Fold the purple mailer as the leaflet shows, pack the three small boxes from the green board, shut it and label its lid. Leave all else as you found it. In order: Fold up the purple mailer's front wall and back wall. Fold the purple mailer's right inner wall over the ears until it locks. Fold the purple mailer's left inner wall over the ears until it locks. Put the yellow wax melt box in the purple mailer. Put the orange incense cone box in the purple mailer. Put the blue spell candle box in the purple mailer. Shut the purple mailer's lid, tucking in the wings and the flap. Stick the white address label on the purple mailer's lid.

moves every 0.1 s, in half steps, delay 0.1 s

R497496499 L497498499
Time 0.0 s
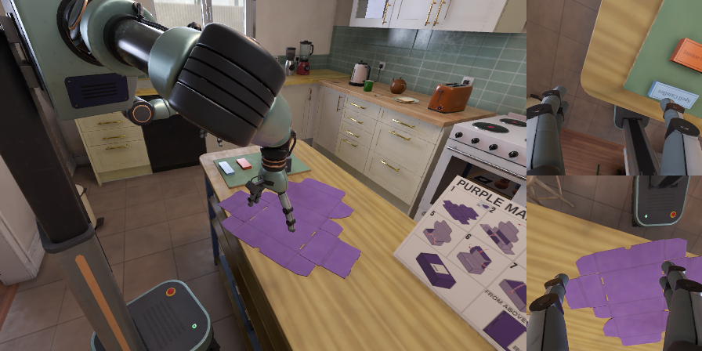C531 R506614386500600500432500574126t500425646i512574647m488574647e487517319 L438628544500600500568500426126t500575645i512426647m488426647e380577490

Lt500502499i500498499m500498499
Lt500510494i500490495m500490495
Lt500519488i500480489m500480489
Lt500522483i500476484m500476484
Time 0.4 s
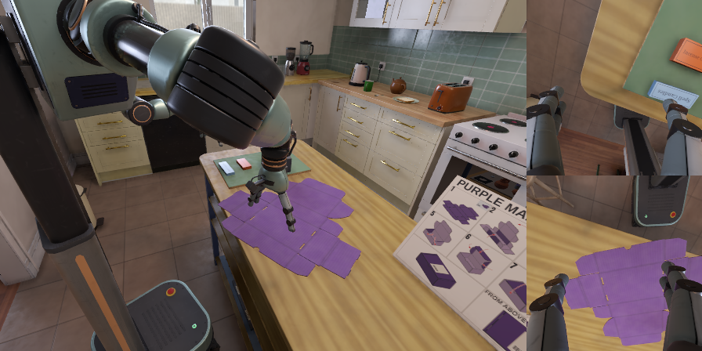C531 R506614386500600500432500574126t500425646i512574647m488574647e487517319 L438628544500600500568500426126t500581642i512420644m488420644e380577490

Lt500517485i500481486m500481486
Lt500510491
hold
hold
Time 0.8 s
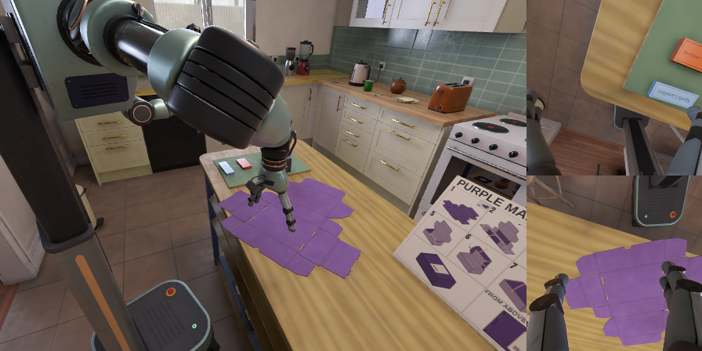C531 R506614386500600500432500574126t500425646i512574647m488574647e487517319 L438628544500600500568500426126t500602626i512399629m488399629e380577490

Li500499499m500499499
Rt500498499i500503499m500503499
Rt500490494i500510495m500510495
Rt500481487i500520488m500520488
Rt500477483i500524484m500524484
Rt500482485i500519486m500519486
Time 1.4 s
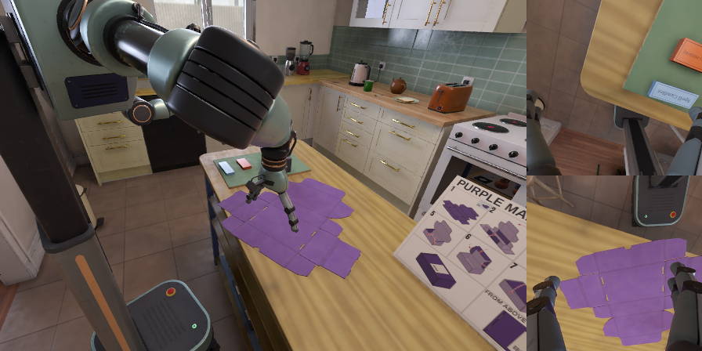C531 R506614386500600500432500574126t500412637i512587640m488587640e487517319 L438628544500600500568500426126t500602626i512399630m488399630e380577490

Rt500490491
hold
hold
Rt500501500i500499500m500499500 Lt500499501i500501501m500501501
R500494504498506501500t500509508i500490506m500490506 L496494502501502497500t500491508i500510506m500510506
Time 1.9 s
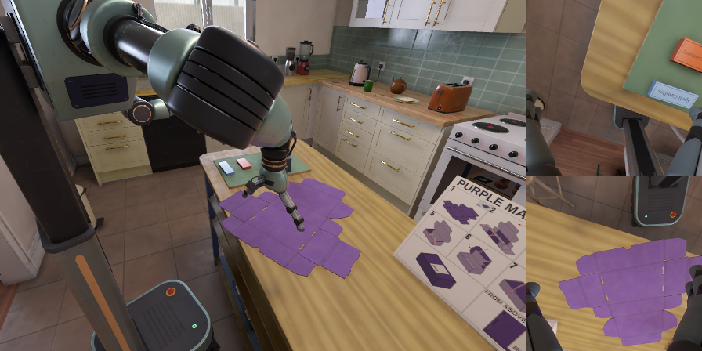C531 R506614386500600500432500574126t500398626i512600630m488600630e487517319 L438628544500600500568500426126t500602626i512399630m488399630e380577490

R499490516500510504500t500512510i500487508m500487508 L496490502500504496500t500488510i500513508m500513508
R497488526501512506500t500512510i500488508m500488508 L496488502499504494500t500487510i500512508m500512508
R499486525498512505500t500511509i500489508m500489508 L496488502500504496500t500487509i500511507m500511507
R498488528499512507500t500510508i500488508m500488508 L495488504502504495500t500488508i500513508m500513508
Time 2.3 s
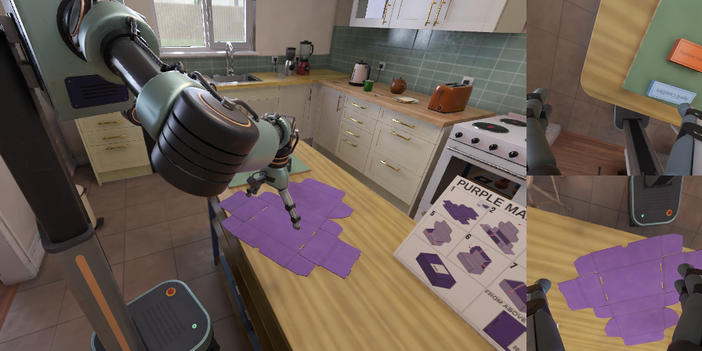C531 R506613389497600500437498577126t500409635i512588638m488588638e479534318 L438626544502600500566498425126t500591635i512410637m488410637e379577491

R499490527499512507500t500512508i500488507m500488507 L497488504502504495500t500489507i500513508m500513508
R500490524498512505500t500514506i500486504m500486504 L497488504499504494500t500490505i500511505m500511505
R500488524498512505500t500513503i500487502m500487502 L496488502500504496500t500491503i500511503m500511503
R499488525499512507500i500488500m500488500 L496486502500506496500t500493502i500510501m500510501
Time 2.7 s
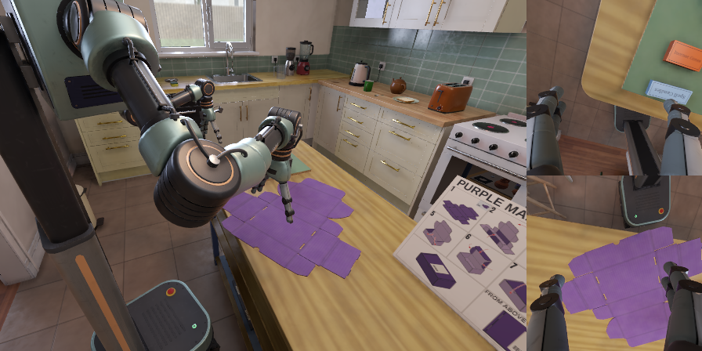C531 R506611395492600500444496583126t500423644i512573646m488573646e474551324 L438624545506600501564496423126t500577644i512425646m488425646e377578491

R501482544502522513500t500503500i500490500m500490500 L496480502500508491500t500495500i500513500m500513500
R507468579504540522500t500502500i500496500m500496500 L496464506503514483500t500495500i500512500m500512500
R509458607508554531500t500509500i500497500m500497500 L495454509502520477500t500491500i500512500m500512500
R508456614514558533500t500504501i500497500m500497500 L494448512501522475500t500490500i500512500m500512500
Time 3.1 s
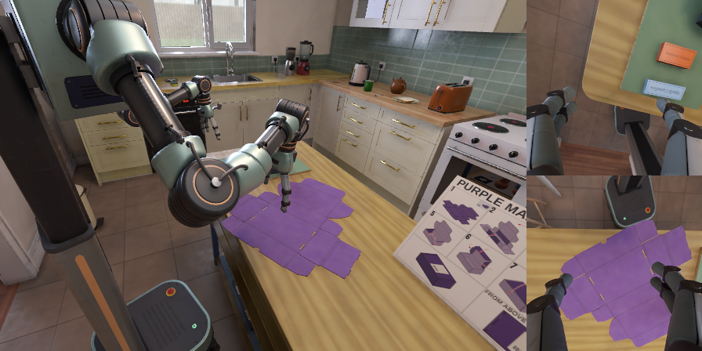C531 R507607405482598503461490591112t500431646i512560647m488560647e473564339 L438620545513599501558493419111t500569645i512440647m488440647e374579492

R507458612514560533500t500514503i500486501m500486501 L494448512501522475500t500490500i500512500m500512500
R507458607512560534500t500503499i500499500m500499500 L494448510502520477500t500491500i500512500m500512500
R507458607508558536500 L494446507504520476500t500492500i500512500m500512500
R510458608504556540500t500498498 L495448509504520476500t500491500i500512500m500512500
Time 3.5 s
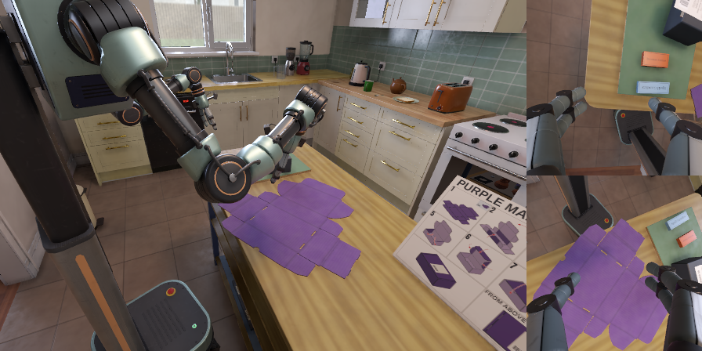C531 R509598430463590524506477597092t500443647i512552647m488552647e478571361 L438609548530595499543486411085t500557646i512455647m488455647e365579497

R509458611498552543500 L495450509502522477500t500490500i500512500m500512500
R509458613494550543500 L496450511501522475500t500490500i500512500m500512500
R509458616487548542500 L496450511501522475500t500490500i500512500m500512500
R508454620482546542500 L495448509501522475500t500490500i500512500m500512500
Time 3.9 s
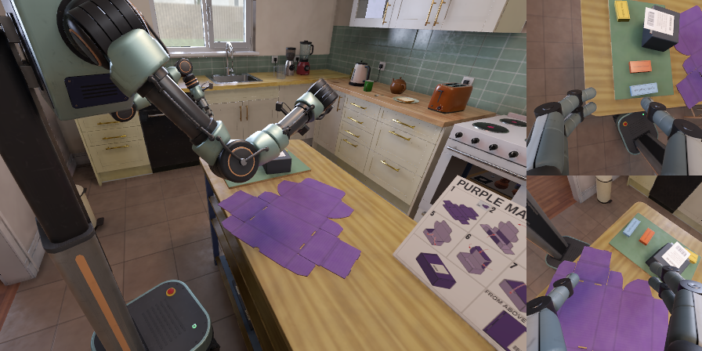C531 R511589453450577539548487587099t500441646i512557647m488557647e481569382 L438598549546589496526482405059t500545646i512469647m488469647e355577504

R507454621476542538500 L495446509501520475500t500488500i500512500m500512500
R507456616472540533500 L495448509502520477500t500488500i500507500m500507500
R508452618473542533500 L495446509504522476500t500488500i500506500m500506500
R508454614482548531500 L498450510503522474500t500487500i500504500m500504500
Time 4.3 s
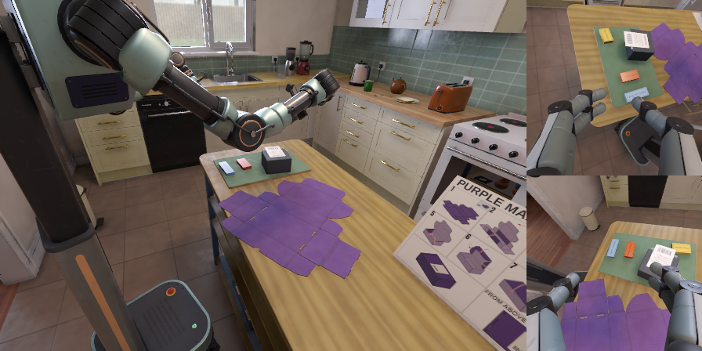C531 R513580479442568544572518567100t500441646i512557647m488557647e485559406 L438587552559580489508481402032t500532646i512482647m488482647e346572511

R508456614487554528500 L497450508501520475500t500487500
R507456612491556528500 L496448506502520477500t500492497i500508497m500508497
R505464590495546522500 L498458505502516481500t500497500i500501500m500501500
R504482540499524512500 L499480503502508490500t500498500
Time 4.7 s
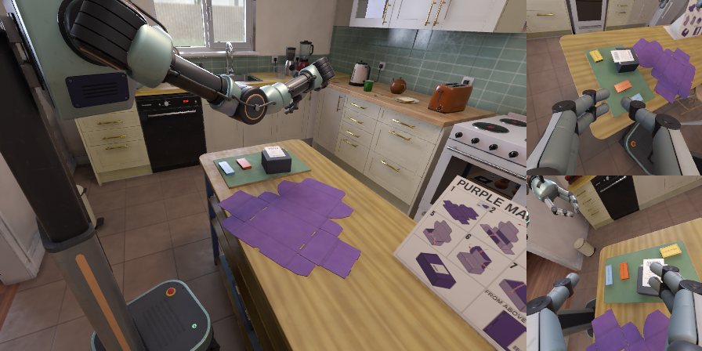C531 R514570505445561557584542535100t500441646i512557647m488557647e486547420 L438577554570569481489483402013t500517645i512487646m488487646e340566517

hold
hold
hold
hold
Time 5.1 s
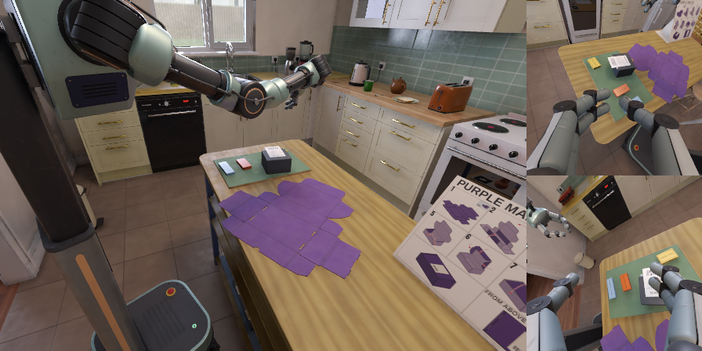C531 R515568511448559562584547526100t500441646i512557647m488557647e485545422 L438574554572566478485484402011t500515645i512487647m488487647e339565518

L498498496
R496498495 L497498495
hold
hold
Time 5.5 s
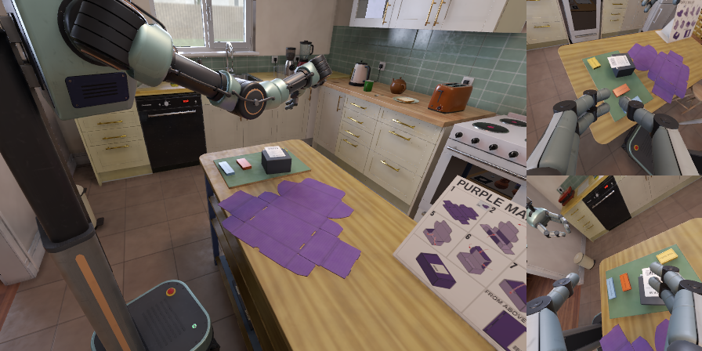C531 R515568510448559562585547526100t500441646i512557647m488557647e485546422 L438574554572566479485484402011t500515645i512487647m488487647e339565518

R499496494
hold
hold
B498495498
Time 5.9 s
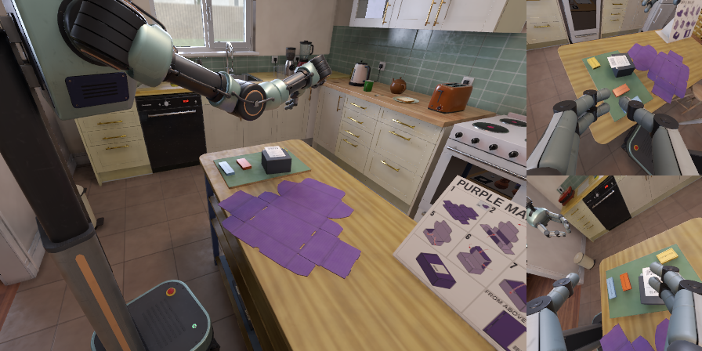C531 R515568510448559562585547526100t500441646i512557647m488557647e485546421 L438574554572566479485484402011t500515645i512487647m488487647e339565518

B495486494
B492474489
B489463485
B485453481
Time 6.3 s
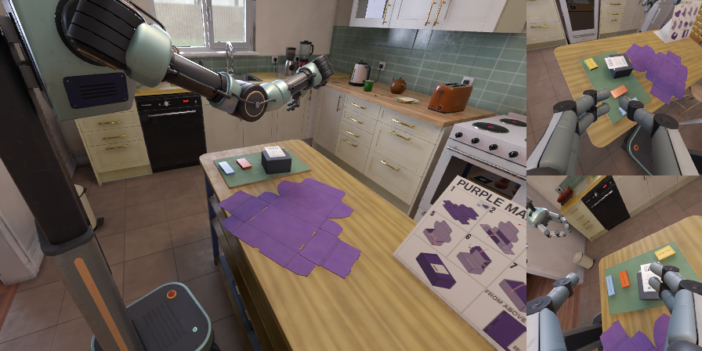C531 R518568504450559563585547524100t500441646i512557647m488557647e488546414 L442575550572565477484484403011t500515645i512487647m488487647e343565514

B482446478
B480440475
B479437474
B478436473
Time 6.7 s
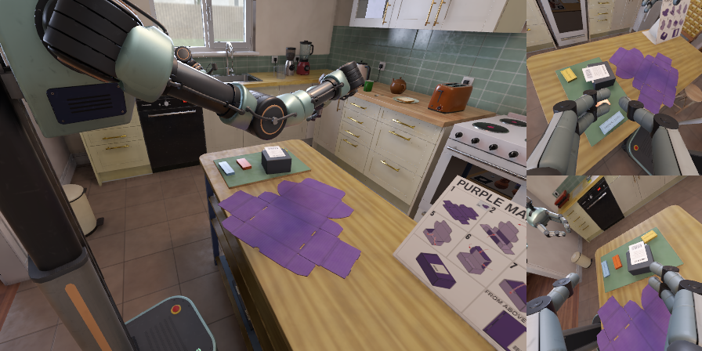C531 R534568472453559566586547519100t500441646i512557647m488557647e497546386 L461574522570566473477484404011t500515645i512487647m488487647e359565495

B479437474
B480440475
B482444476
B484451479
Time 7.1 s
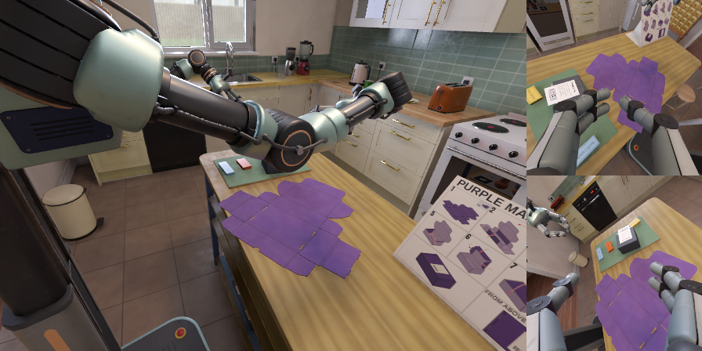C531 R549568434459559570588547513100t500441646i512557647m488557647e506546352 L480574490568566468470485406011t500515645i512487647m488487647e377565470

B487459483
B490469487
B494480492
B497491496
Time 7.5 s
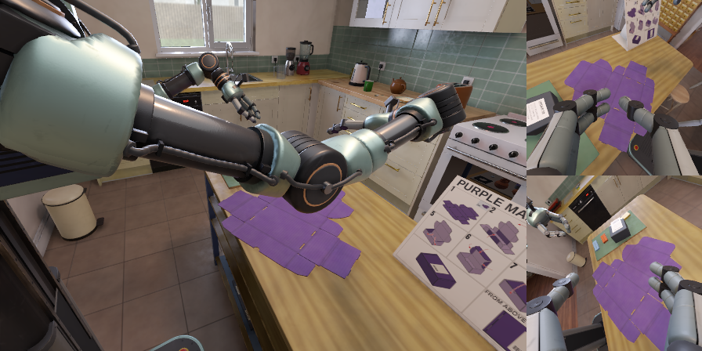C531 R559568407462558572588547508100t500441646i512557647m488557647e511546328 L493574466566566464465485407011t500515645i512487647m488487647e388565453

hold
hold
hold
hold
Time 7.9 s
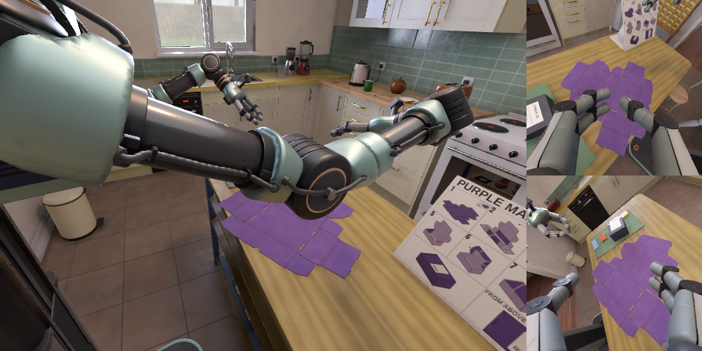C531 R559568405463559572588547507100t500441646i512557647m488557647e511546325 L493575465566566464465484408011t500515645i512487647m488487647e389565451

hold
hold
hold
hold
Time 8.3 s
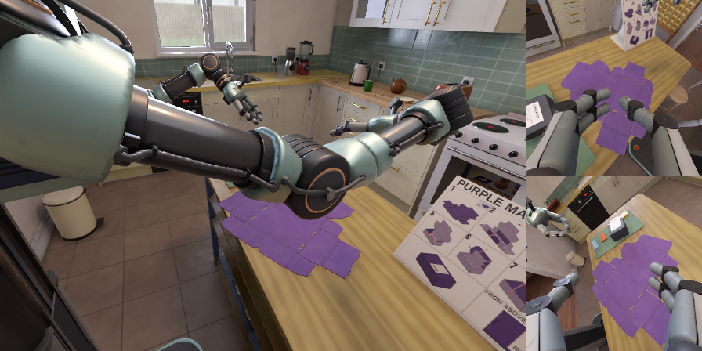C531 R559568405463559572588547507100t500441646i512557647m488557647e511546325 L493574464566566464465484408011t500515645i512487647m488487647e389565451

hold
L497498499
R498500496 L498498496
R497506495e503502501 L498504496e506510499
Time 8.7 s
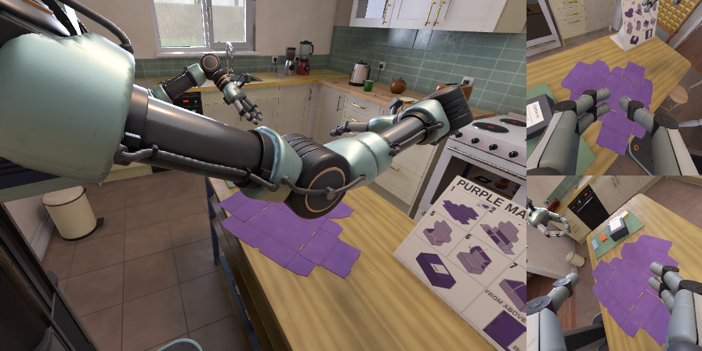C531 R559568405463559572588547507100t500441646i512557647m488557647e511546325 L493574465566566464465484408011t500515645i512487647m488487647e389565451

R497514495e503512501 L498514496e506520499
R498524496e503522501 L498526496e506530499
R499532498e504530503 L499534498e506538499
R497542499e503538501 L499542498e506544499
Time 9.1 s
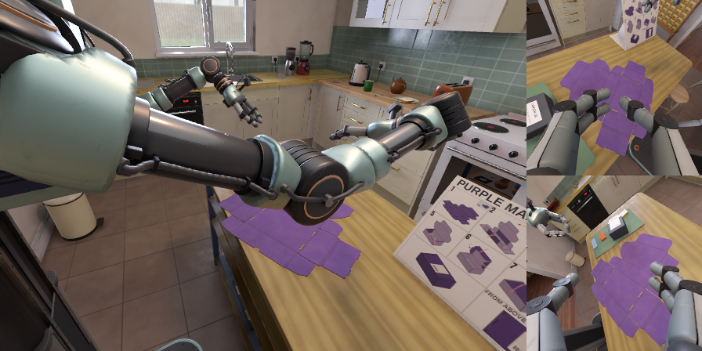C531 R559572405463559572588547507100t500441646i512557647m488557647e511549325 L493578464566566464465484408011t500515645i512487647m488487647e389568451

R496548497e501540502 L499548498e505546497
R496552497e501540502 L498550496e505548496
R498548496e503538501 L498548496e505546496
R498542496e503536501 L498542496e505544497
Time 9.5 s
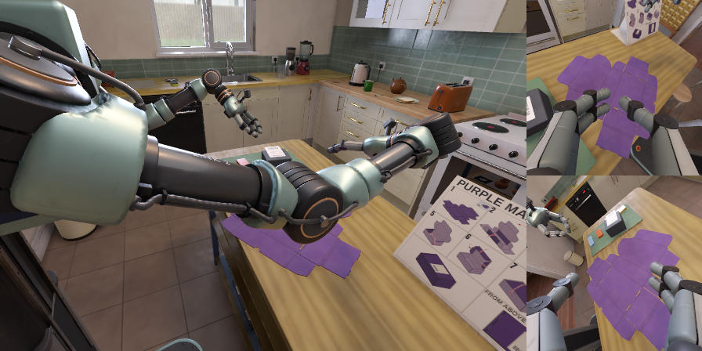C531 R559582405463559572588547507100t500441646i512557647m488557647e511559325 L493588464566566464465484408011t500515645i512487647m488487647e389578450

R498538496e503536501 L497538499e506542499
R498538496e503536501 L497538499e506542499
R496536497e503536501 L499538498e506544499
R496538497e503536501 L498540496e505544497
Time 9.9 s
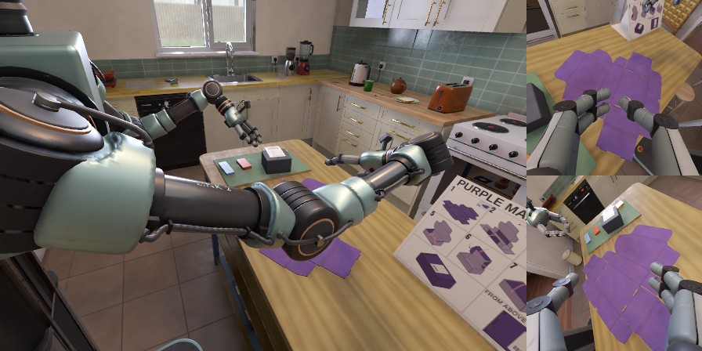C531 R559591405463559572588547507100t500441646i512557647m488557647e511567325 L493597464566566464465484408011t500515645i512487647m488487647e389586450

R496540497e503538501 L498540496e506544499
R498538496e504536503 L498536496e506542499
R498540496e503536501 L499538498e506544499
R499540498e503536501 L499540498e506544499
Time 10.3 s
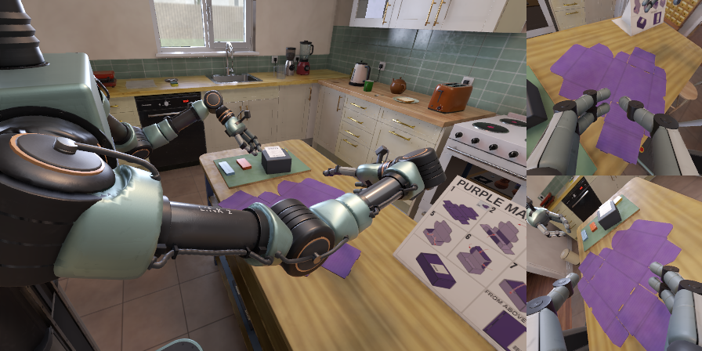C531 R559600405463559572588547507100t500441646i512557647m488557647e511576325 L493606464566566464465484408011t500515645i512487647m488487647e389595450

R499542498e503538501 L499542498e505544497
R496538497e503538501 L498538496e504544500
R496538497e503538501 L496538497e504542500
R498540496e503538501 L496540497e504544500
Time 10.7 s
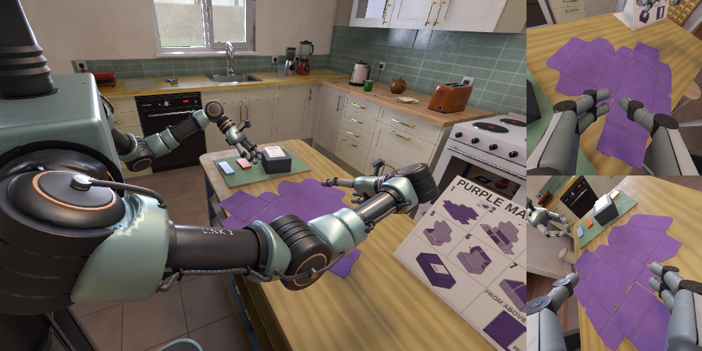C531 R559609405463559572588547507100t500441646i512557647m488557647e511585325 L494615464566566464465484408011t500515645i512487647m488487647e389604450

R499540498e503538501 L499542498e506544499
R499542498e503538501 L499542498e506546499
R498542496e503538501 L499540498e506544499
R496542497e503540501 L499540498e506544499
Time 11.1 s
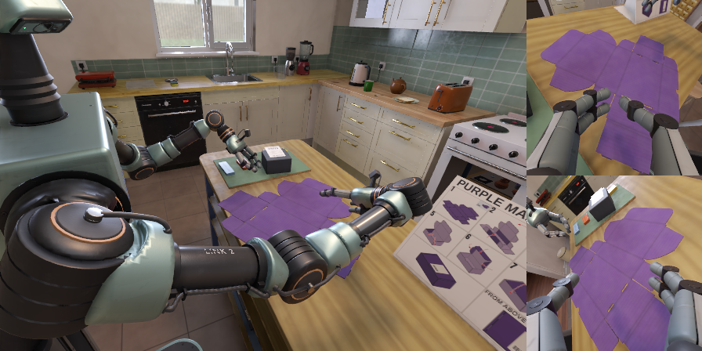C531 R559618405463559572588547507100t500441646i512557647m488557647e511594325 L493624464566566464465484408011t500515645i512487647m488487647e389613450

R496538497e503538501 L499540498e506544499
R496538497e503538501 L499540498e504544500
R498538496e503538501 L496538497e504544500
R499532498e504536503 L498532496e505542502
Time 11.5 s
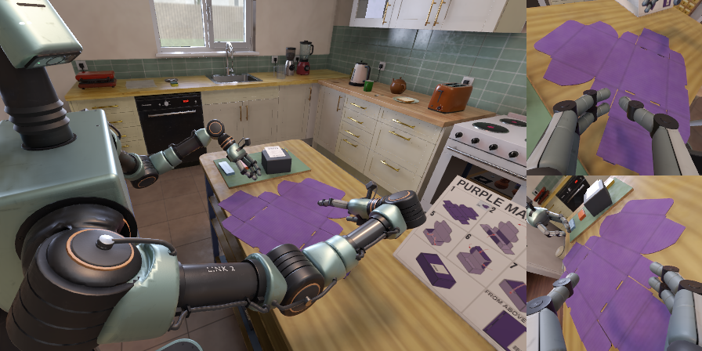C531 R559627405463559572588547507100t500441646i512557647m488557647e511603325 L493633464566566464465484408011t500515645i512487647m488487647e389622450

R499522498e504528503 L499522498e506534504
R498512496e503516501 L499512498e507522501
R498504496 L497504499
hold
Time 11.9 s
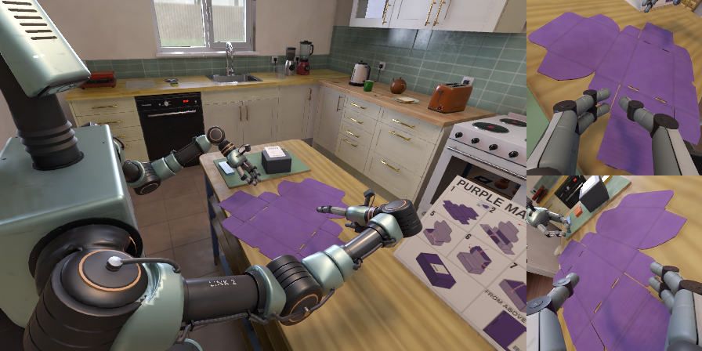C531 R559632405463559572588547507100t500441646i512557647m488557647e511610325 L493638464566566464465484408011t500515645i512487647m488487647e389629451

hold
hold
hold
R497524499 L502524495
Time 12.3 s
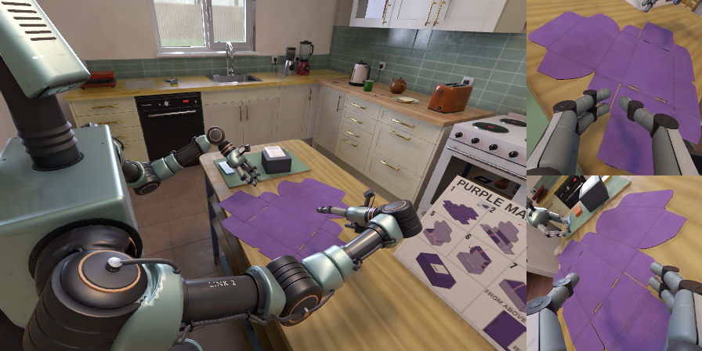C531 R559632405463559572588547507100t500441646i512557647m488557647e511610325 L493638464566566464465484408011t500515645i512487647m488487647e389629451

R496548500 L504546494
R494556501 L504554494
R496548500 L502546495
R495538498500502500500 L499536494
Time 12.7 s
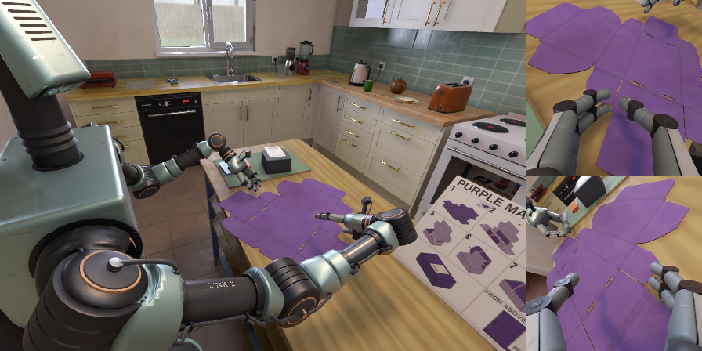C531 R559640405463559572588547507100t500441646i512557647m488557647e511612325 L494646464566566464465484408011t500515645i512487647m488487647e389632448

R495528498 L499526494
R496514497 L498514496
Rm500502500
hold
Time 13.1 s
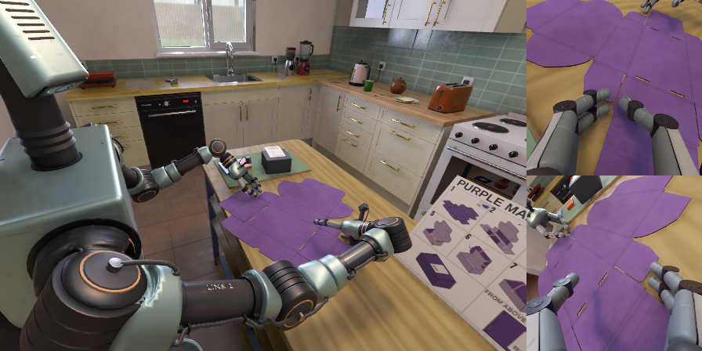C531 R558645405464559573589545507099t500441646i512557647m488556647e510613324 L494651463567565464465485408011t500515645i512487647m488487646e389634445

Rm500503500 Lm500499501
R495508498
R488504497m500504500 L499504489m500498501
R480500494m500505500 L500500482499502503500
R473500484497504504500 L503498474498504501500m500498501
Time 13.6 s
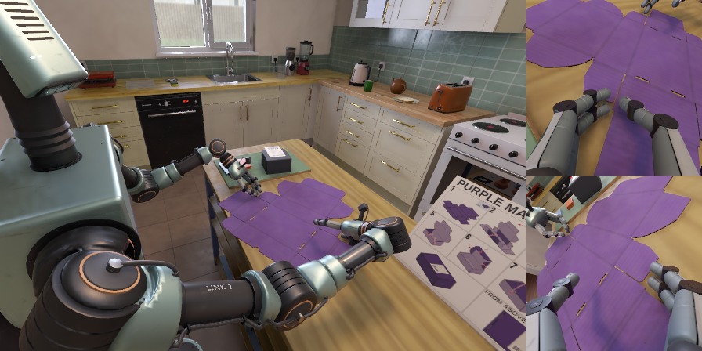C531 R558645405465559573589545507099t500441646i512557647m488557647e509614324 L494651463567565464465485408011t500515645i512487647m488487646e389634445

R471502472499508503500 L508498470498508501500
R472502456500512504500 L514498469498514501500
R475502443500516504500 L519500471498516501500m500498502
R475504439500518504500m500499500 L522500472500518500500
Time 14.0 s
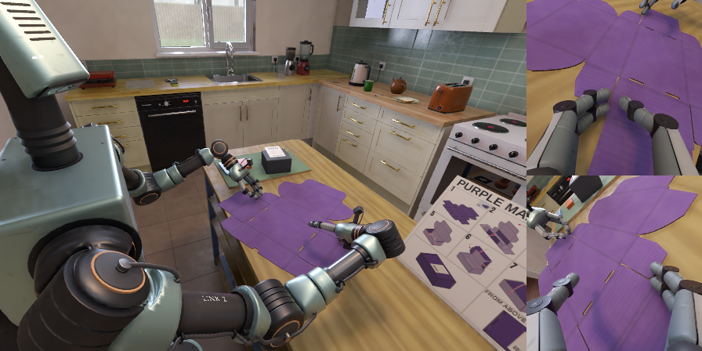C531 R553645400468559574589545502101t500441646i512557647m488560646e503624319 L496651458564566460459485410011t500515645i512487647m488486646e393636443

R474504441499516503500 L520500473500518500500
R472504442499516503500m500498500 L520500473500518500500
R475502443500518504500 L521502474500518500500
R476502440502518504500m500499500 L521500474500518500500
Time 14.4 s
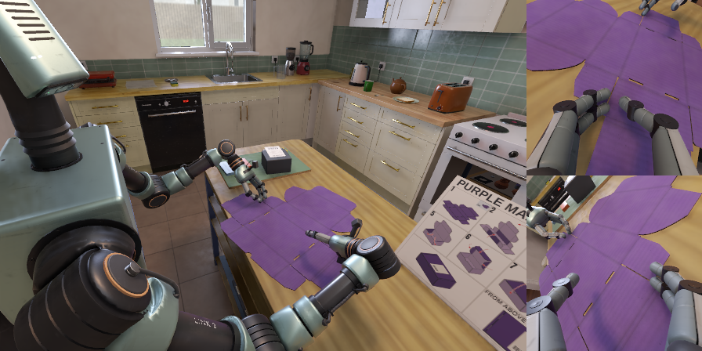C531 R549645389478559577589545491100t500441645i512557647m488559646e495635307 L500650452559565452448485416011t500515645i512487647m488487647e401636440

R476500440501518502500 L518500474498518501500m500497501
R474500441499518503500 L518500474500518500500
R477498447499516503500 L517500476501516502500
R489490463501510502500 L513492490501510502500m500497501
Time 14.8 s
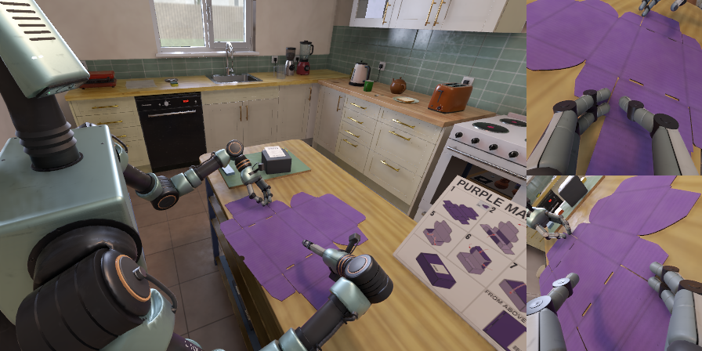C531 R544645377488559580586546479099t500441646i512557647m488557646e488641292 L504650447552565445438485423011t500515645i512487647m488487647e410636438

R503480483m500502501 L507480506500504500500
R507462497m500501500 L501464511m500498500
R504454500 L498454505m500501499
R499466498 L497466499
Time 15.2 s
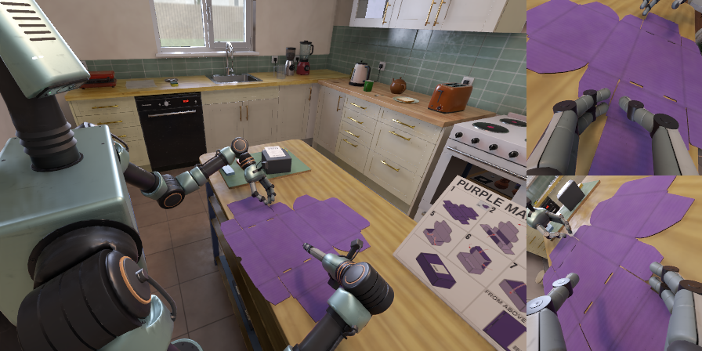C531 R544641372491559581585547475100t500441646i512557647m488559647e489641286 L506647447549566442434484426012t500515645i512487647m488484648e415634438

hold
L499496498m500501500
hold
hold
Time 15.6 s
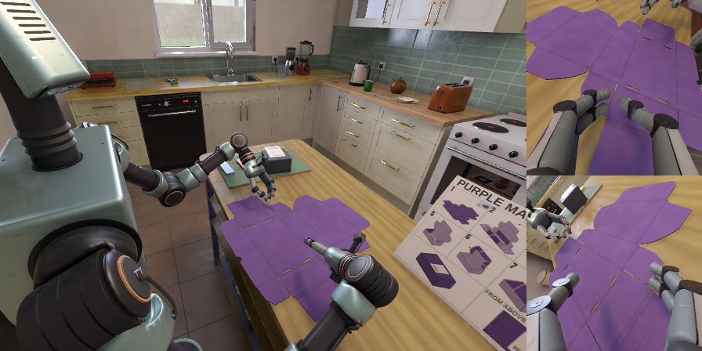C531 R544637372491559581585547475100t500441646i512557647m488558647e491640286 L506643447549566442434484426012t500515645i512487647m488485647e416633439

R497498499
R497496499
R498496501 L498498501
hold
hold
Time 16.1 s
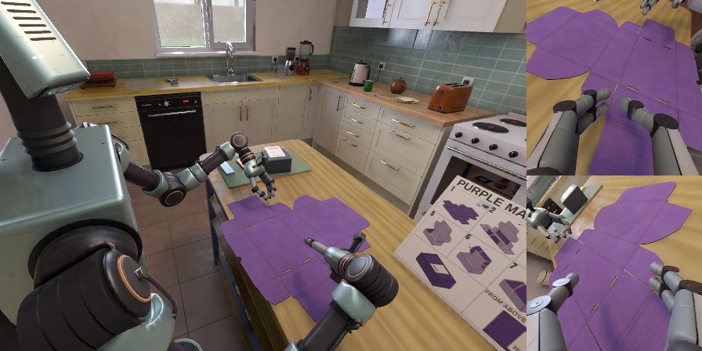C531 R544637372491559581585547475100t500441646i512557647m488558647e491640286 L506643447549566442434484426012t500515645i512487647m488486647e416633439

hold
R447504486508504498500 L514498482507508492500
R393506471518506496500 L530496466513518485500
R367508462524508495500 L538494453516522482500
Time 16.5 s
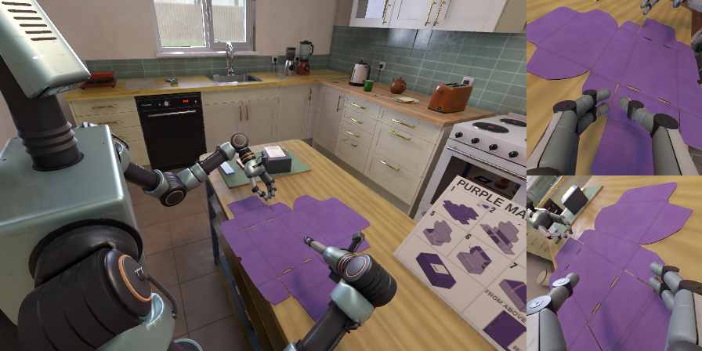C531 R541637372492557582585547475100t500441646i512557647m488558647e488641283 L508643446549566442433487427012t500515645i512487647m488486647e417633439

R364504461524508495500 L538494453517522481500
R368506465522508496500 L537496458517520481500
R372506468523506498500 L537498462516520482500
R374508469523506498500 L537500462514520482500
